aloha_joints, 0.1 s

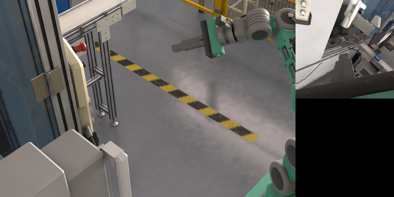R joints 30 -13 -8 91 -73 30 161, 492 88 1513, 76 52 -39, 64 -49 59, 0. Torso joints 575. Camera -256 946 2344, 53 -51 -68, -72 -70 -4
[0.517, -0.228, -0.140, 1.597, -1.282, 0.528, 2.805, 0.00, 0.575]

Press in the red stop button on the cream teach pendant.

[0.382, -0.154, -0.143, 1.510, -1.246, 0.439, 2.801, 0.00, 0.575]
